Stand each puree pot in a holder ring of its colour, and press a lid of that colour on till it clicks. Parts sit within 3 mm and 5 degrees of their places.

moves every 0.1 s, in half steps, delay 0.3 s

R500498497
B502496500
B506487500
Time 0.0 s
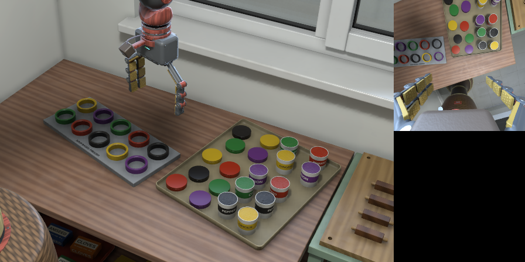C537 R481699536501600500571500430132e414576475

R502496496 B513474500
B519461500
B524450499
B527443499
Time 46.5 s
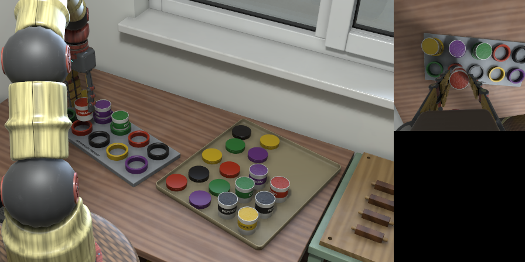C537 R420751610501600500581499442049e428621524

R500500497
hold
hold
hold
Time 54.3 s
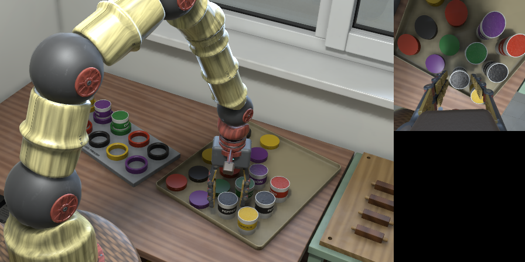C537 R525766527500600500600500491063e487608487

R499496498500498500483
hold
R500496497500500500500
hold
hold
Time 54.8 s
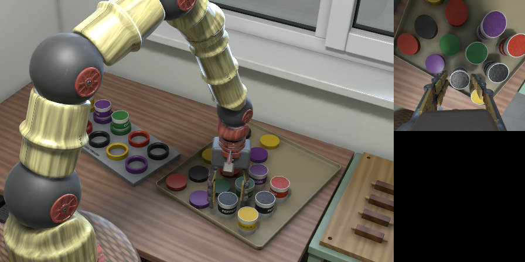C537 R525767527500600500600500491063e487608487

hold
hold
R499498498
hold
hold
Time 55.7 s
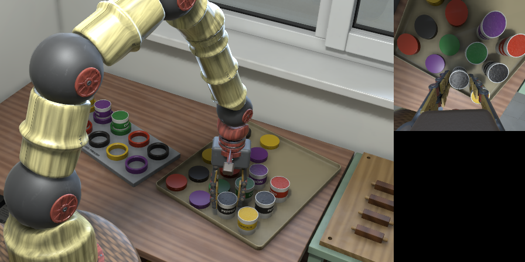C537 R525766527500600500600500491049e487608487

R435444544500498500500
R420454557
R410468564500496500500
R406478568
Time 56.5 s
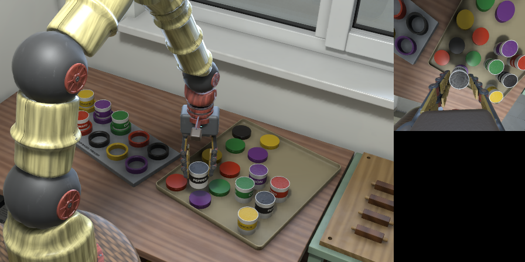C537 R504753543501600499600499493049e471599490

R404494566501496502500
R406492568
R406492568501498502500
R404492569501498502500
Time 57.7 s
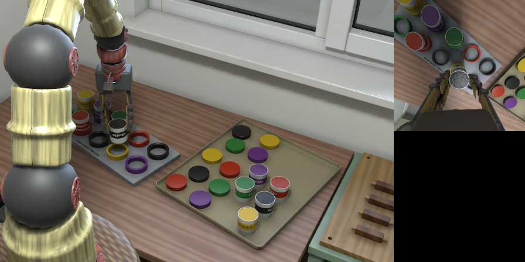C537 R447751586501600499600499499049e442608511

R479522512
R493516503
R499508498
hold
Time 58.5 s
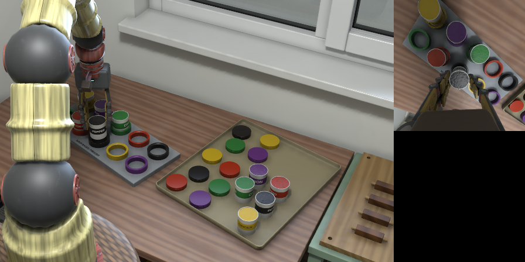C537 R433757597500600500600500500049e435616519

R502522496
R500526497
R500522497
R500514497
R500504497
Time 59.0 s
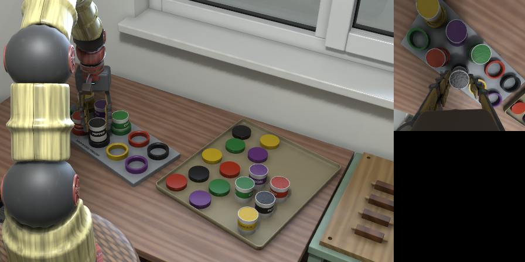C537 R432759597499600500600501500049e435618520

hold
hold
R500496497
hold
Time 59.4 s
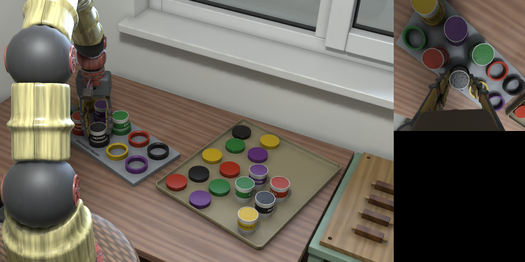C537 R433763596499600500600501500049e435620522

hold
hold
hold
hold
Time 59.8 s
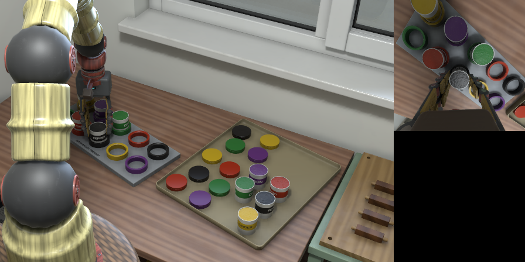C537 R433763597499600500600501500049e435620522

hold
hold
R500496497500500500514
hold
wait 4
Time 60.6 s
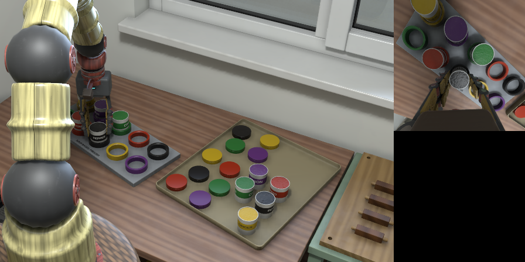C537 R433763597499600500600501500049e435620522

R499492496
R500480497
R503464495
R520446484
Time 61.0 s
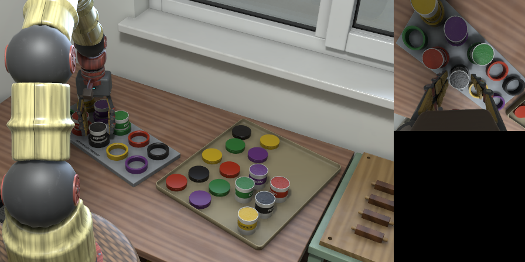C537 R433763596499600500600501500063e435620522

R541438467
R566446447
R581462435
R590480427
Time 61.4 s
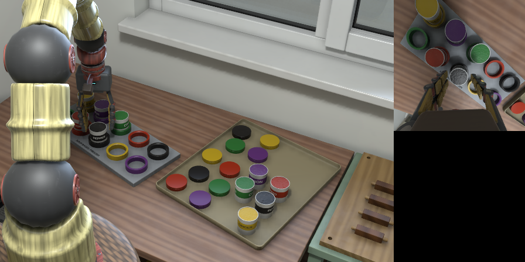C537 R434758596499600500600501500063e436616519

R592488426
R592494426
R590496427
R591498425
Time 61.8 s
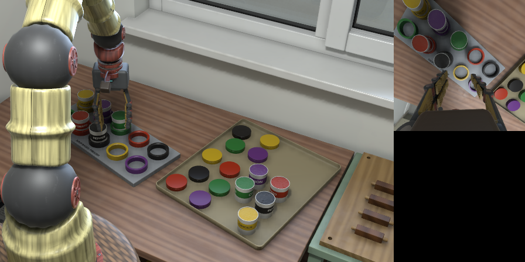C537 R449750584499600501600501500063e443606510

R591498425
R592500426
R592500426
R590500427
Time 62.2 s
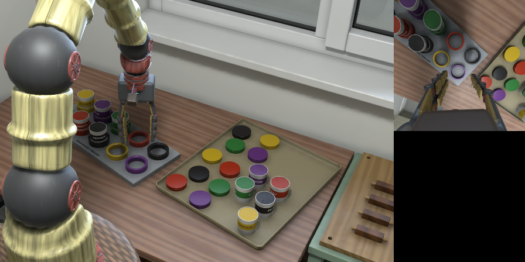C537 R467750569499600500600501500063e452601502

R590498427
R590500427
R592500426
R592500426
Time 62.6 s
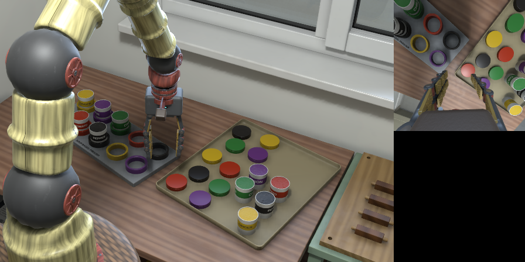C537 R483750557499600500600501500063e461599494

R592500426
R593500428
R593502428
R593506428
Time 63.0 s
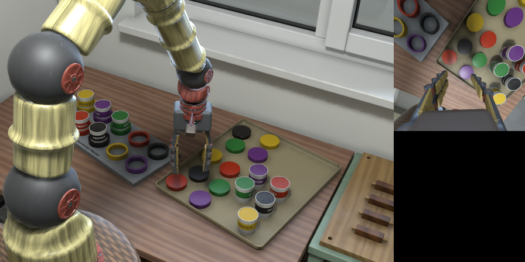C537 R503751540499600500600501500063e470598487

R590510430
R581514438
R567520446
R548526461
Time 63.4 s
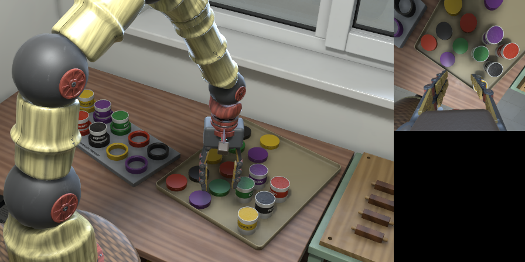C537 R519752527499600500600501500063e480598480

R530526476
R512520490
R503512495
R499504498
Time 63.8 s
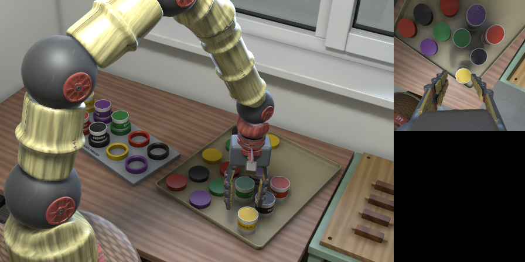C537 R534755515499600500600501500063e489601476

hold
hold
hold
R499506498
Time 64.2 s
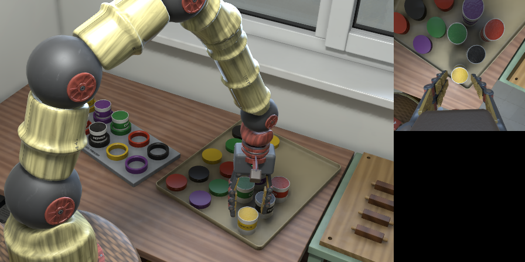C537 R537760513500600500600500500063e491604477

R499514498
R500524497
R502526499
R500524497
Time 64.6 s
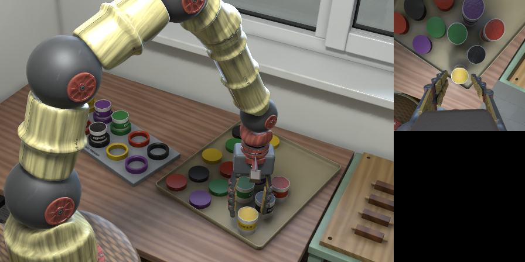C537 R537761513500600500600500500063e491604477

R497516497
R499506498
hold
hold
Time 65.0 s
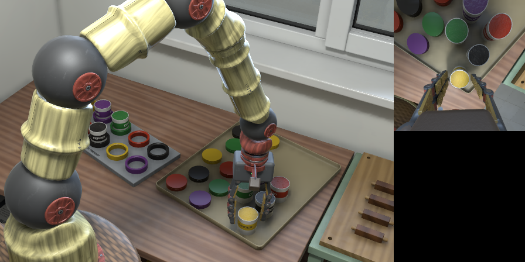C537 R537766513500600499600500500063e494608479

hold
R499496498500500500483
hold
hold
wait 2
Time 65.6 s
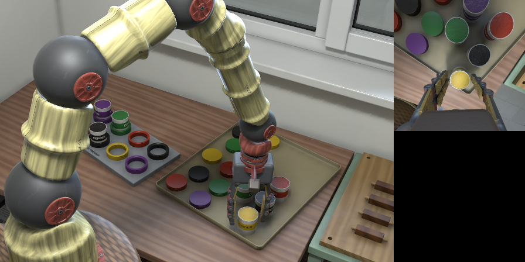C537 R537767513500600500600500500063e494608480

hold
hold
hold
R497488500
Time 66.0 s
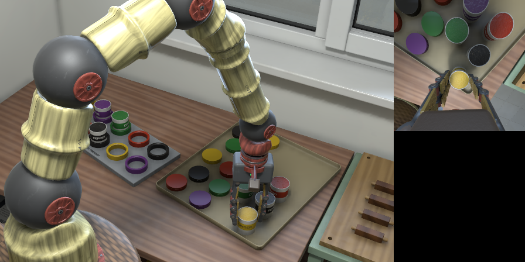C537 R537767514500600500600500500049e494608480

R493472503
R478456515
R455448531
R432452547
R419460559
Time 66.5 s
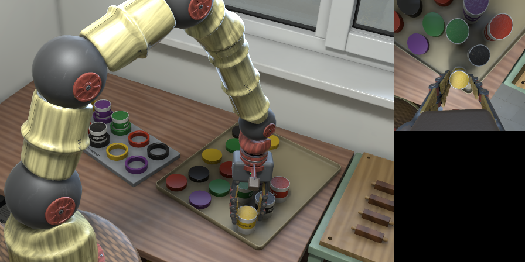C537 R536765514500600500600500500049e493607479

R412472566
R410478567
R407484567
R408488564
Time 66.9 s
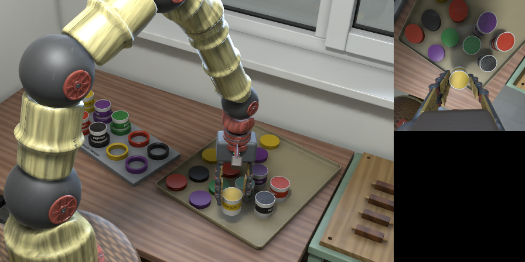C537 R525756522500600500600500500049e483601481

R406490565
R407490567
R409490568
R409492565
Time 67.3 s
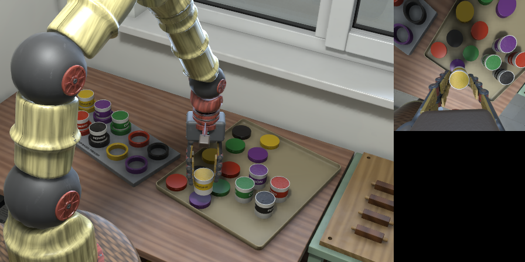C537 R507753537501600499600499500049e473599487

R409492565
R409492568
R409492568
R407494567
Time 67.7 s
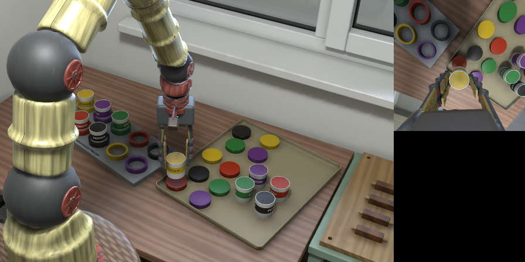C537 R489752550500600499600500500049e463599493

R407494567
R407498567
R412504563
R421510555
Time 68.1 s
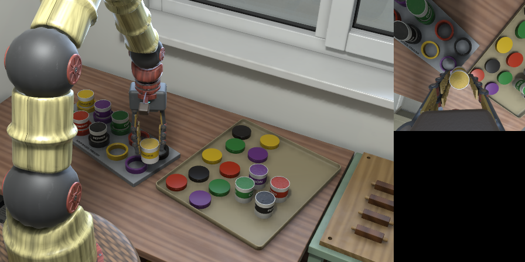C537 R471751564500600499600500500049e454601500

R440516543
R460522530503500500500
R478522515
R491514505
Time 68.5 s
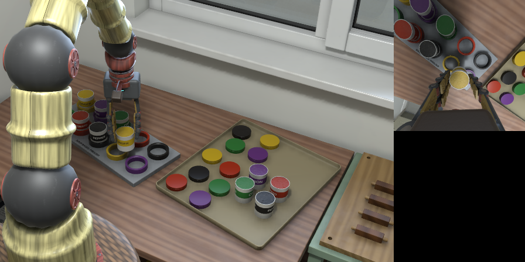C537 R453752578500600499600500500049e445605508

R499506498
hold
hold
hold
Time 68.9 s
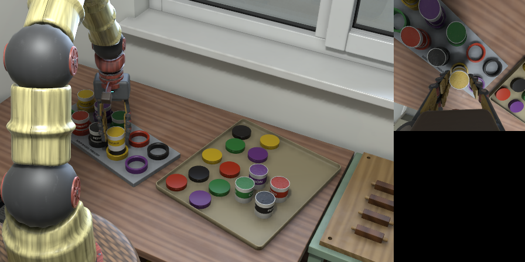C537 R447757582500600500600500500049e442609512

R500504500
R500512500498500501500
R502522499
R500526497
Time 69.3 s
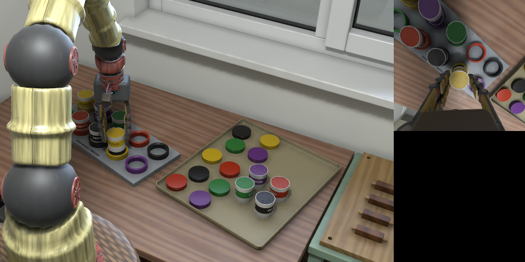C537 R448757582500600500600500500049e443610512

R502522496
R500514497
R500504497
hold
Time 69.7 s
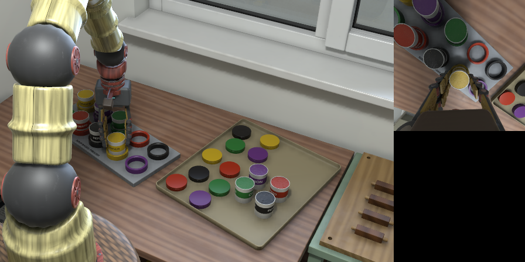C537 R448763583499600499600501500049e443613515

hold
R500496500
hold
hold
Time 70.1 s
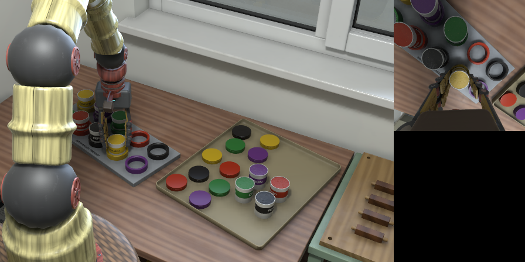C537 R448763583499600500600501500049e443614515

R500496497
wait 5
R500496497500500500514
hold
hold
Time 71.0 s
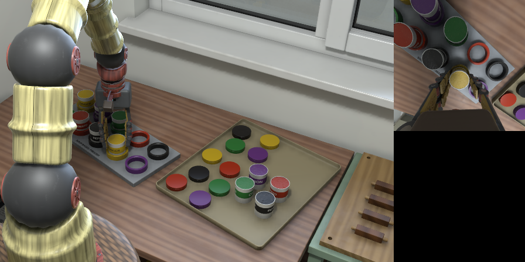C537 R448763583499600499600501500049e443614515

hold
hold
hold
hold
hold
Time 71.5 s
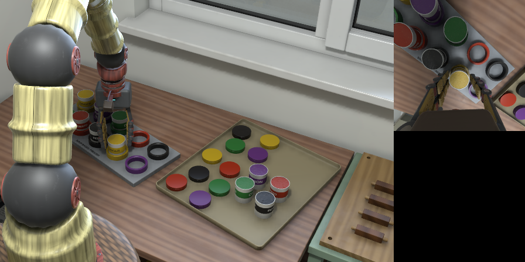C537 R448763583499600499600501500062e443614515

R500488497
R499472496
R509450492
R527432483
R555432469
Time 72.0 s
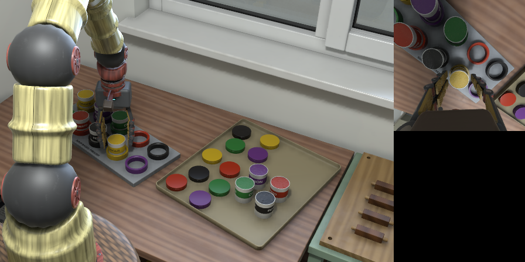C537 R448763583499600499600501500063e443614515

R582448455
R601470444500500500500
R609484441
R609492441
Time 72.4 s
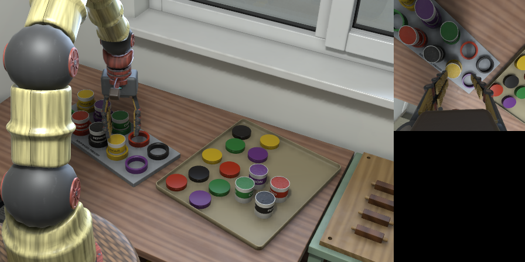C537 R455751579499600500600501500063e445606509

R607496442
R607500442
R609502441
R609502441
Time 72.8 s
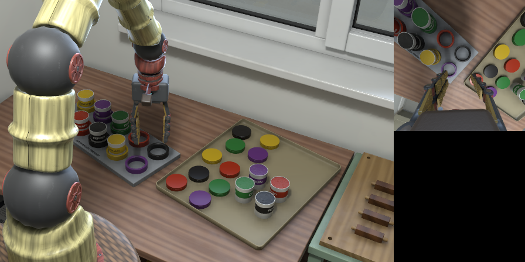C537 R476748567499600500600501500063e455601501

R609502441
R609504441
R609504441
R609504441
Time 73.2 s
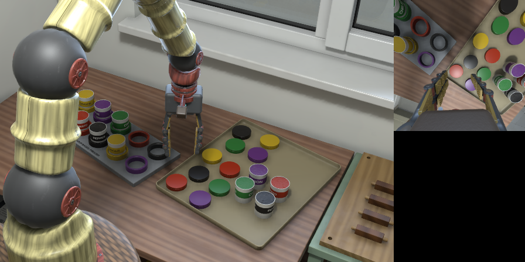C537 R498749556499600500600501500063e466600495

R609504441
R609506441
R607510442
R603516446
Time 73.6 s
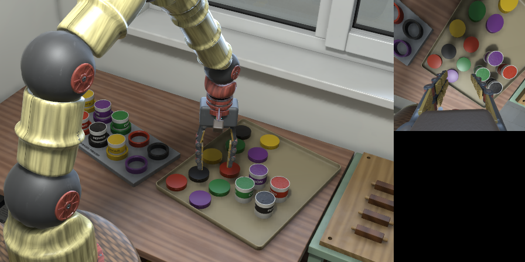C537 R519750544499600500600501500063e477601490

R592520452
R571524461
R548528474
R526526487
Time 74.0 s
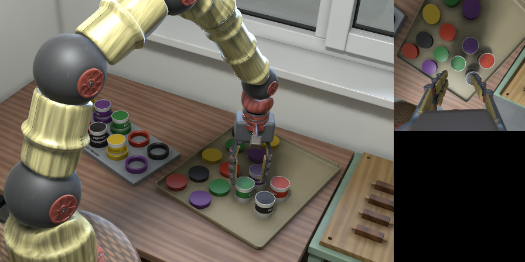C537 R538752534499600500600501500063e489605485

R508520494
R500508497
R499500498502500499500
hold
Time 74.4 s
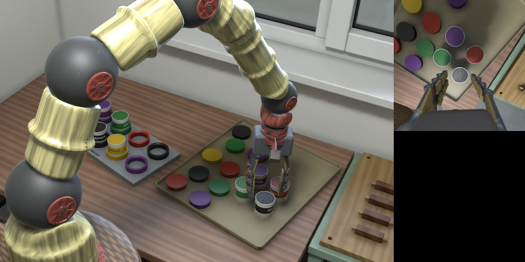C537 R549758528499600500600501500063e496610484

hold
R500506500
R500514500
R499524498
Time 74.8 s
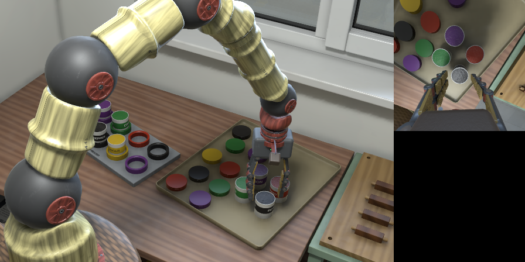C537 R549759528500600500600500500063e497610484

R500526497
R499524496
R499516496
R497508497
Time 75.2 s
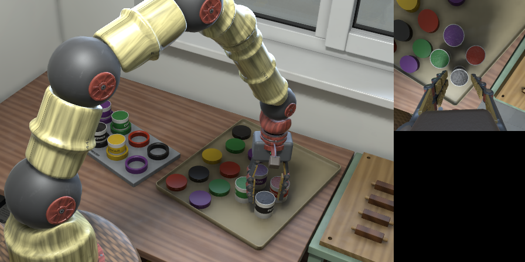C537 R549763529500600500600500500063e498612485

hold
hold
R499496498
hold
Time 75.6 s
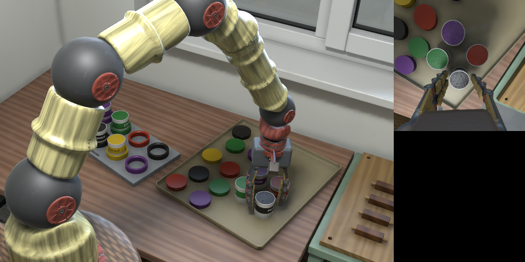C537 R549767528500600500600500500063e499615486

R499496498500500500483
hold
hold
hold
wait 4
